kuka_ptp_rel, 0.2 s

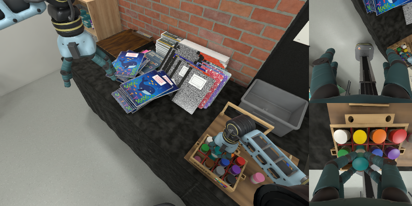R joints -23 37 4 116 -145 90 -24, 313 -359 118, 0 0 -100, -81 -59 0, 13, tips 19 -14 130, 19 15 130, -19 13 130, -19 -13 130. L joints 110 26 -94 82 -73 97 -33, 503 96 486, 0 0 -100, 0 -100 0, 112, tips 19 66 131, 19 -66 131, -19 -66 131, -19 66 131. Torso joints 824. Base. Camera 128 -18 779, 62 -13 -78, -21 -98 0

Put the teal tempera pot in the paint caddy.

R: PTP_REL {A1 0.05, A2 0.01, A3 -0.03, A4 -0.05, A5 0.01, A6 0.01, A7 0.00}
R: GRIP(0.0)
R: SET_thumb({thumb_x -0.1, thumb_y -5.2, thumb_z 3.4})
R: SET_index({index_x 0.0, index_y 6.7, index_z 4.9})
R: SET_middle({middle_x 0.0, middle_y 6.7, middle_z 5.0})
R: SET_ring({ring_x 0.0, ring_y -6.4, ring_z 3.8})
L: PTP_REL {A1 -0.02, A2 -0.04, A3 -0.01, A4 -0.08, A5 -0.01, A6 0.00, A7 -0.05}
